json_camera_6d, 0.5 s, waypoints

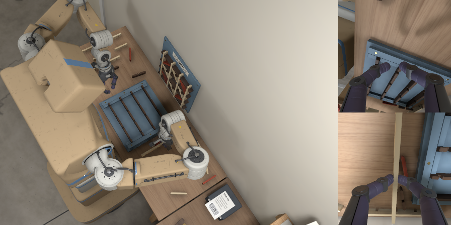R -27 142 1573, -11 35 93, -53 -81 24, 2, tips 0 -8 145, 0 10 146. L -284 -114 1633, 3 59 80, 55 -68 48, 15, tips 0 16 145, 0 -15 146. Base. Camera 2444, 10 -36 -93
{"right": {"position": [-0.027, 0.142, 1.573], "rotation": [-0.838, 0.470, -0.278, -0.534, -0.811, 0.239], "gripper": 0.002, "thumb": [0.000, -0.008, 0.145], "index": [0.000, 0.010, 0.146]}, "left": {"position": [-0.284, -0.114, 1.633], "rotation": [-0.834, -0.426, 0.350, 0.550, -0.682, 0.481], "gripper": 0.015, "thumb": [0.000, 0.016, 0.145], "index": [0.000, -0.015, 0.146]}, "base": [0.000, 0.000, 0.000]}

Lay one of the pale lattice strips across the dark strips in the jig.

{"right": {"position": [-0.084, 0.084, 1.590], "rotation": [-0.837, 0.470, -0.279, -0.532, -0.817, 0.220], "gripper": 0.000, "thumb": [0.000, 0.012, 0.134], "index": [0.000, -0.020, 0.129]}, "left": {"position": [-0.307, -0.214, 1.668], "rotation": [-0.979, -0.179, 0.094, 0.202, -0.833, 0.515], "gripper": 0.015, "thumb": [0.000, 0.016, 0.145], "index": [0.000, -0.015, 0.146]}, "base": [0.000, 0.000, 0.000]}
